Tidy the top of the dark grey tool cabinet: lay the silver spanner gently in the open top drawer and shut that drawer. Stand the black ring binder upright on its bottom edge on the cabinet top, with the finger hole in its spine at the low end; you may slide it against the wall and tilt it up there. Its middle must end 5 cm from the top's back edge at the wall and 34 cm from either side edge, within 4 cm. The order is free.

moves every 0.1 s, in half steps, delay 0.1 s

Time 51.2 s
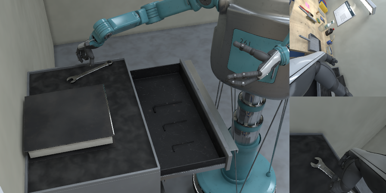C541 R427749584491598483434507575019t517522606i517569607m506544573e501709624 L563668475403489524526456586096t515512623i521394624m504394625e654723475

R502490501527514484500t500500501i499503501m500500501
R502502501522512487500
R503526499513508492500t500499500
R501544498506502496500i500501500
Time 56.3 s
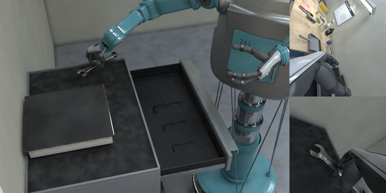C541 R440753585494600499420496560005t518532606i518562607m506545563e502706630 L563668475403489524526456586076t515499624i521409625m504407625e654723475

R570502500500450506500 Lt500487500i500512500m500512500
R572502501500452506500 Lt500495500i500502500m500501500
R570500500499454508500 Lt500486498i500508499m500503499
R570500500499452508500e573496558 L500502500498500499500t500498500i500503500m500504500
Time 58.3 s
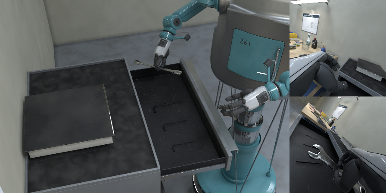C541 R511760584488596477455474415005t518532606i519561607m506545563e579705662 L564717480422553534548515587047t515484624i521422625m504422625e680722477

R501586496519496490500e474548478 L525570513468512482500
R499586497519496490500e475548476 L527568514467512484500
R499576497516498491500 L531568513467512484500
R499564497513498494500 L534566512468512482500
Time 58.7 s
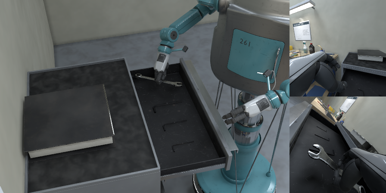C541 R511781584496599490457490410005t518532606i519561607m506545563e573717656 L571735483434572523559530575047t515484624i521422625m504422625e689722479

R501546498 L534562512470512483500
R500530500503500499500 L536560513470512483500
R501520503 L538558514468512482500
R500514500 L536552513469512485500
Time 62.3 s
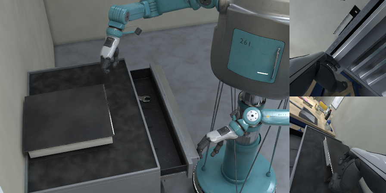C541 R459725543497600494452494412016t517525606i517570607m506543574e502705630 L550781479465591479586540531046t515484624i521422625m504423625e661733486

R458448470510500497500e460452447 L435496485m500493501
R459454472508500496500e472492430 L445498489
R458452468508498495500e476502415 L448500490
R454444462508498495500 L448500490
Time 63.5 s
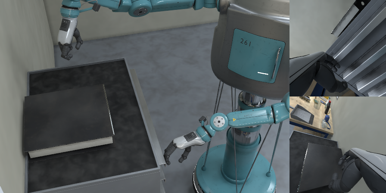C541 R432691524510598517455519413016t517525606i517570607m506543574e489669574 L521780472464591479586541531044t515484624i521422625m504427625e629726490

R492504499 L488504498m501492501
Li500497500m501489501
Li500496500m501487501
Lm501486501
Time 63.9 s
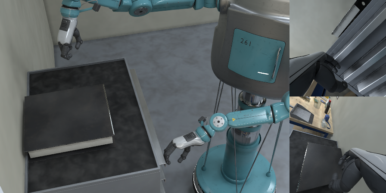C541 R432691524509598517455519413016t517525606i517570607m506543574e489668574 L520780472463590478585542531042t515484624i521425625m504430624e628726491

R494504498 Li500495500m501485502
L487504500m501484502
R491506495 Li500495500m501483502
R489508496 Lm501482502
Li500495501m501481502
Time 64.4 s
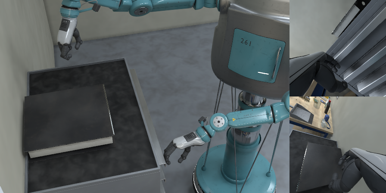C541 R432692523509598517455519413016t517525606i517570607m506543574e489668573 L520780472463590478585542531043t515484624i521424625m504428624e628726491

R494504498 Li500495501m501480502
Li500495500m501479501
Li500495500m501478501
L501500503
L525498507m501477501
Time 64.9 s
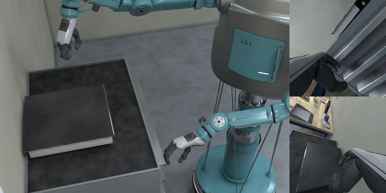C541 R431692523509598517455519413016t517525606i517570607m506543574e489668573 L521780472463590478585542532046t515484624i521421626m504425625e628727491

L552484515i500501500
L579468518i500503500
L589452519i500504500m500510500e591498454
L585436518m499516500e583486453
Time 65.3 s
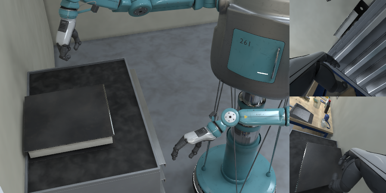C541 R431692523509598517455519413016t517525606i517570607m506543574e489668573 L535773476464591479586541531056t515484624i521421626m505407626e645728483

R498502499 L581428518m499515499e576480460
L579426518
L571430515
L559442513m500501500
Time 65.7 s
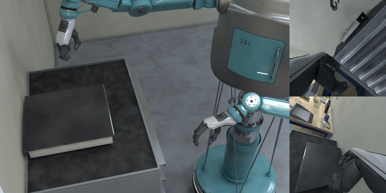C541 R431692523509598517455519413016t517525606i517570607m506543574e489668573 L550760479464591479586541531048t515484624i521422626m504421625e657725477

L540462508m500501500
L520484503
hold
hold
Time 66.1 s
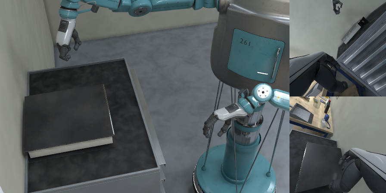C541 R431692523509598517455519413016t517525606i517570607m506543574e489668573 L557753481465591479586540531047t515484624i521422626m504422625e664723475

L500500500
Rt504502501i499503502m500500502
Rt525515503i499520508m499503518
Rt544533496i501549505m498528545
Rt544550482i504558495m498580543
Rt523558469i508545486m499599513
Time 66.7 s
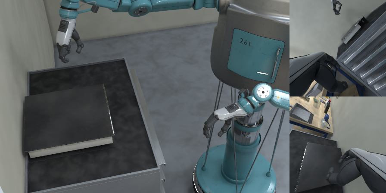C541 R431692523509598517455519413017t542538610i516593616m505547596e489668573 L557753480465591479586540531047t515484624i521422626m504422625e664723475

Rt497551468i509522488m500581481
Ri506510492
Rt487512494i503507493m500512489
Rt492503501m500503497
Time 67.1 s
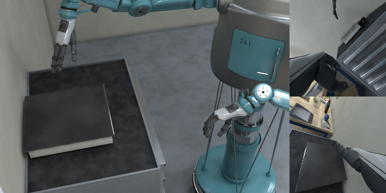C541 R431692523509598517455519413028t563601574i525638602m504650605e489668573 L557753481465591479586540531047t515484624i521422626m504422625e664723475

R500504500 L500504500
R500512500e499516497 L500512500e502526511
R498524499e498532495 L500524500e503550520
R499536497e496546494 L500536500e503564522
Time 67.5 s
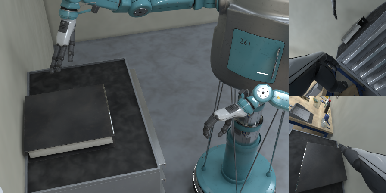C541 R431693523509598517455519413029t556604574i526643597m504654602e489669573 L557754481465591479586540531047t515484624i521422626m504422625e665725476

R499546497e494554498 L498544499e502568524
R500552500e494560500 L500550500500500500500e502570524
R500548500e494560500 L500548500e501566520
R500544500e494554498 L500544500500500500500e499560515
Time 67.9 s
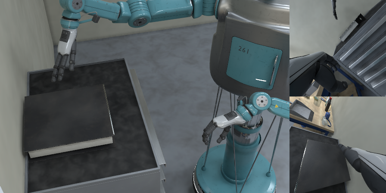C541 R430703523509598517455519413029t555604575i526643597m504653602e488681572 L557763481465591479586540531047t515484624i521422626m504422625e665739481

R500542500e494552498 L501542498e500556513
R500542500501500498500e494550498 L500542500e500556513
R500540500e492550497 L500540500500500500500e497554509
R500540500e492552497 L500540500e497554508
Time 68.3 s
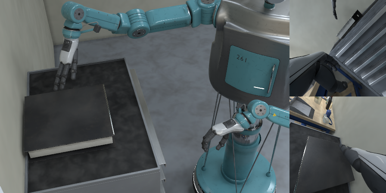C541 R431713523509598517455520413029t555604575i526643597m504653602e487693572 L557773481465591480586540531047t515484624i521422626m504422625e665752484

R500542500e492554499 L500540500e498556510
R500542500e492554499 L500542500e498556512
R500544500e492556497 L500544500e498556512
R500542500e492554497 L500542500e496556511
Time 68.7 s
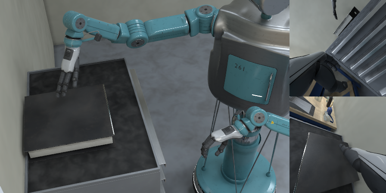C541 R430723523509598517455520413029t555604575i526643597m504653602e485707571 L557783481465592480586540531047t515484624i521422626m504422625e665767486

R500542500e492554499 L500542500e497556514
R500540500e492552497 L500540500e497554514
R501538503e492552497 L500538500e497554514
R499534502e492550497 L500536500e495556515
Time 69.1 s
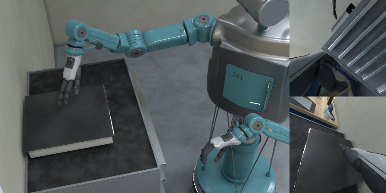C541 R431731523509598517455520413029t555604575i526643597m504653602e483716571 L557791480465592480586540531047t515484624i521422626m504422625e665776488

R500528500e491546495 L500530500e493556514
R502516501e493532495 L500518500e492542516
R502504501499500502500e498514499 Le496522518
Re500504500
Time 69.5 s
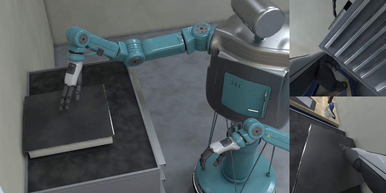C541 R431737523509598517455520413029t555604575i526643597m504653602e482726570 L557797480465592480586540531047t515484624i521422626m504422625e663787492

hold
R501504498501500498500
hold
R500500500
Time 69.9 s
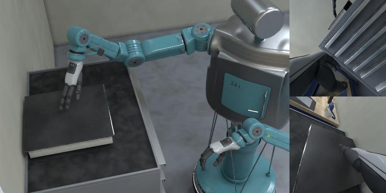C541 R431737523509598517455519413029t555604575i526643597m504653602e482726570 L557797480465592480586540531047t515484624i521422626m504422625e663788493

Re496492516 L500500500
Re494486528
Re494482534
Re495480532
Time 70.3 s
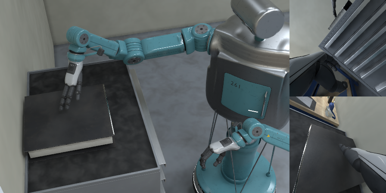C541 R431737523509598517455519413029t555604575i526643597m504653602e481724573 L557797480465592480586540531047t515484624i521422626m504422625e663788493

Re495478530
Re497478526
Re497478525
Re498476523
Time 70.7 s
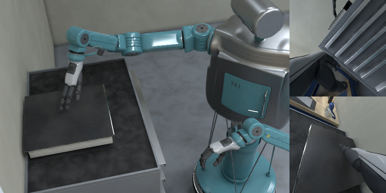C541 R431737523509598517455519413029t555604575i526643597m504653602e480718580 L557797481465591480586540531047t515484624i521422626m504422625e663788493

Re501478522
Re500478517
Re502478518
Re502474518
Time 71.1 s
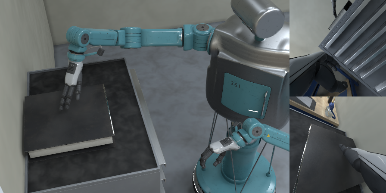C541 R431737523509598517455519413029t555604575i526643597m504653602e480713584 L557797481465591480586540531047t515484624i521422626m504422625e663788493

Re502474513
hold
hold
R500502500
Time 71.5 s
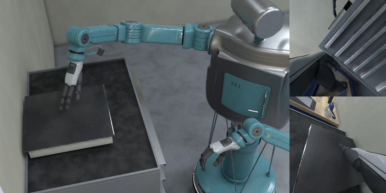C541 R431737523509598517455519413029t555604575i526643597m504653602e480710586 L557797481465591480586540531047t515484624i521422626m504422625e663788493

hold
hold
R500512500
R500526500
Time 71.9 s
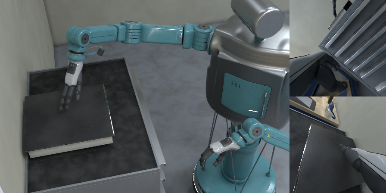C541 R431737523509598517455519413029t555604575i526643597m504653602e480710586 L557797480465592480586540531047t515484624i521422626m504422625e663788493

R502538501e500512517
R504546499e500512519
R504548501
R509552505m501498502
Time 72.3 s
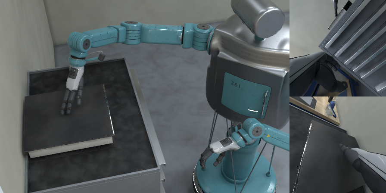C541 R431743523508598516455518413030t555604575i526643597m504655600e480712589 L557797481465591480586540531047t515484624i521422626m504422625e663787493

R525544520
R544536537i501499502
R559526549i503498503m504492511
R563522555i503496506m505490514
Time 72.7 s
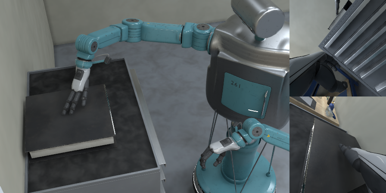C541 R436748526506599511453512412037t555604575i525649589m501663588e481715600 L557797480465592480586540531047t515484624i521422626m504422625e663787493

R559522553514500490500m504488516
R558520551i502494508m504487518
R560520551i501492511m503485520
R558518551i501491511m503483521
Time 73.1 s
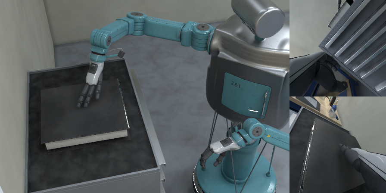C541 R450748537506599511453512413037t555604575i528649590m504663588e487716618 L557797480465592480586540531047t515484624i521422626m504422625e663787493

R546508542i500491511m503482522
R532494531514500490500i500491511m503482522
R515476518i499491509m502482520
R500462506512502490500i498493506m502482518
